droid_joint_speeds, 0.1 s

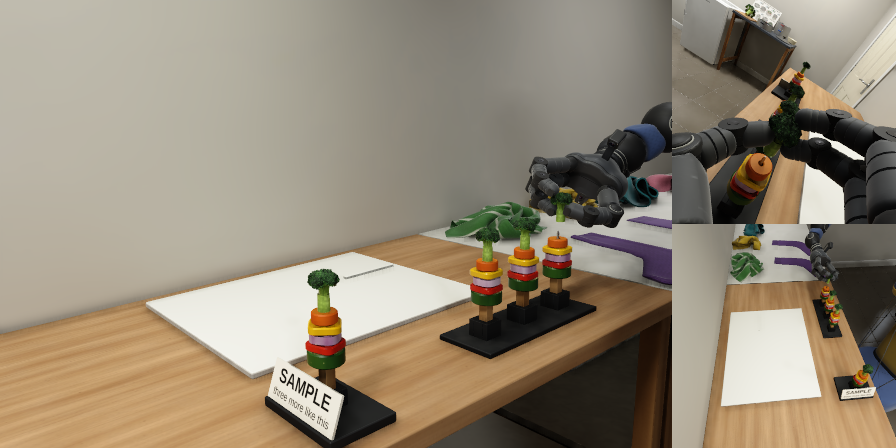R joints 90 100 -108 133 -14 40 126, 488 -289 168, 20 96 -20, 90 -10 43, 10, tips 0 -20 158, 15 19 160, -15 7 159. Torso joints 627. Camera 291 642 349, 52 -82 -21, -85 -53 -4

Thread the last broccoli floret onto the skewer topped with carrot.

[-0.04, -0.04, -0.02, -0.02, -0.01, -0.01, 0.03, 1.00, 0.000, 0.000, 0.000, 0.000, 0.000, 0.000, 0.000, 0.000, 0.000, 0.000]
